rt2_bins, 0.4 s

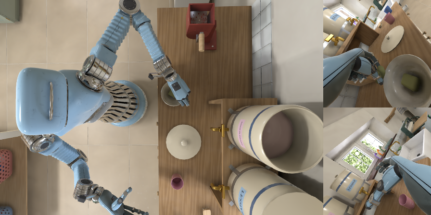R 541 -93 356, 26 96 8, 97 -26 -1, 108, tips 16 23 126, 25 155 127, 7 155 127, -11 156 122, -28 156 103. L 362 391 107, 10 29 -95, -95 33 0, 36, tips 16 -64 127, 25 -117 127, 6 -115 127, -10 -64 58, -22 -62 51. Camera 347 273 1072, -2 -1 -100, 71 70 -2

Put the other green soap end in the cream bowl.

0 128 128 128 128 128 128 0 128 128 128 128 128 128 128 128 128 128 128 128 128 128 128 95 111 125 127 128 99 204 128 128 128 128 128 128 128 128 128 128 128 128 128 128 128
